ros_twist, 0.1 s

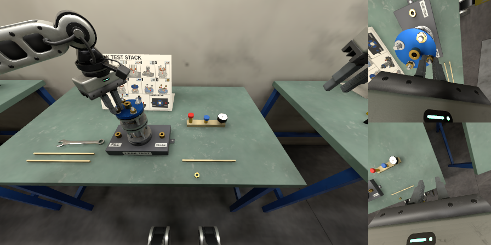R 401 -390 1124, 25 -5 -97, -20 -98 0, 29. L 437 223 1023, 0 0 -100, -85 53 0, 16. Base. Head 0 46. Camera 121 0 1281, 70 0 -72, 0 -100 0

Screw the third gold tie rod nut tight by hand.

right_twist: {linear: {x: 0.000, y: 0.000, z: 0.000}, angular: {x: 0.00, y: 0.00, z: 0.00}}
right_gripper: {position: 0.029}
left_twist: {linear: {x: 0.000, y: 0.000, z: 0.000}, angular: {x: -0.01, y: 0.00, z: -0.09}}
left_gripper: {position: 0.000}
cmd_vel: {linear: {x: 0.000, y: 0.000}, angular: {z: 0.00}}
head: {pan: 0.00, tilt: 0.00}
